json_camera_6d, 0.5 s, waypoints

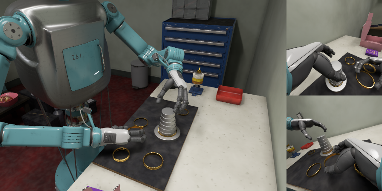R -36 133 742, 51 0 86, 85 15 -51, 62, tips 15 9 124, 21 80 126, 4 90 126. L 89 35 728, -46 89 0, -59 -30 75, 81, tips 15 1 124, 21 -95 125, 4 -95 125. Base. Camera 541, -2 -86 -50
{"right": {"position": [-0.036, 0.133, 0.742], "rotation": [0.129, -0.988, -0.080, 0.849, 0.152, -0.506], "gripper": 0.062, "thumb": [0.015, 0.009, 0.124], "index": [0.021, 0.080, 0.126], "middle": [0.004, 0.090, 0.126]}, "left": {"position": [0.089, 0.035, 0.728], "rotation": [-0.664, -0.342, -0.665, -0.592, -0.303, 0.747], "gripper": 0.081, "thumb": [0.015, 0.001, 0.124], "index": [0.021, -0.095, 0.125], "middle": [0.004, -0.095, 0.125]}, "base": [0.000, 0.000, 0.000]}

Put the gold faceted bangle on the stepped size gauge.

{"right": {"position": [0.035, 0.045, 0.708], "rotation": [0.179, -0.977, -0.119, 0.855, 0.215, -0.473], "gripper": 0.047, "thumb": [0.015, 0.013, 0.124], "index": [0.021, 0.081, 0.126], "middle": [0.004, 0.087, 0.125]}, "left": {"position": [0.063, -0.010, 0.796], "rotation": [-0.839, -0.011, -0.545, -0.501, -0.378, 0.779], "gripper": 0.081, "thumb": [0.015, 0.002, 0.124], "index": [0.021, -0.096, 0.125], "middle": [0.004, -0.095, 0.125]}, "base": [0.000, 0.000, 0.000]}
